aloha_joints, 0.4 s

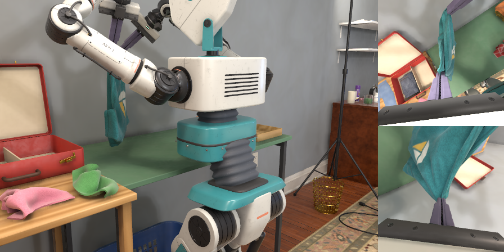R joints 113 13 -65 83 -100 81 -83, 539 83 452, 59 48 -64, 13 73 67, 2. L joints 146 53 -80 108 -60 114 41, 337 240 455, 45 0 -89, -36 -92 -17, 2. Torso joints 311. Base. Camera -757 835 421, 74 -65 -20, -66 -75 0
[2.553, 0.918, -1.400, 1.891, -1.049, 1.992, 0.709, 0.02, 1.965, 0.221, -1.138, 1.451, -1.741, 1.406, -1.448, 0.02, 0.311, 0.000, 0.000, 0.000]

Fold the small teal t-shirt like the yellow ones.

[2.656, 0.909, -1.465, 1.843, -1.021, 2.010, 0.801, 0.01, 1.987, 0.140, -1.144, 1.360, -1.778, 1.338, -1.555, 0.00, 0.311, 0.000, 0.000, 0.000]
